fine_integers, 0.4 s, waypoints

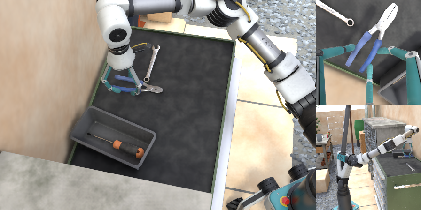R 597 -496 72, 0 0 -100, 59 81 0, 53, tips 0 -42 198, 22 17 198, -24 18 197. Base. Camera 720 169 1068, -16 -48 -86, -92 39 -5
59743,-49553,7173,9696,29858,63,5333,0,-4161,19829,2215,1680,19757,-2375,1797,19721,0,0,0

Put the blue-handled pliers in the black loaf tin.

61293,-46102,9417,119,31408,6,3845,0,-246,18824,-134,-1321,18459,-280,-1312,18623,20,-38,7
